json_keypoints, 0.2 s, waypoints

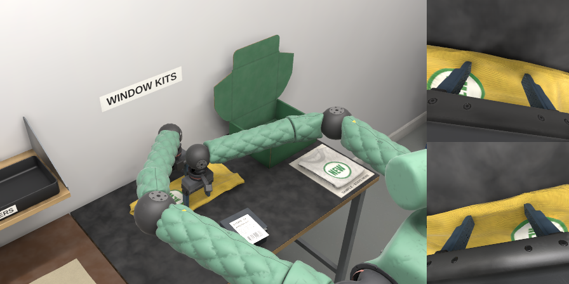R 842 94 26, 8 0 -100, -2 100 0, 88. L 971 95 25, -9 0 -100, 1 -100 0, 89. Base. Camera -201 833 1223, 63 -50 -59, -63 -78 -2
{"right": {"points": [832.3, 94.3, 145.3, 843.2, 39.9, 25.8, 841.6, 148.3, 25.5]}, "left": {"points": [981.9, 95.6, 144.2, 972.0, 40.9, 24.7, 970.7, 149.9, 24.7]}, "base": [0.0, 0.0, 0.000]}

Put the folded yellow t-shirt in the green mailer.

{"right": {"points": [832.6, 94.5, 142.6, 843.4, 40.0, 23.2, 841.1, 148.3, 22.7]}, "left": {"points": [981.5, 94.7, 141.4, 971.6, 39.9, 21.9, 970.3, 149.0, 21.8]}}
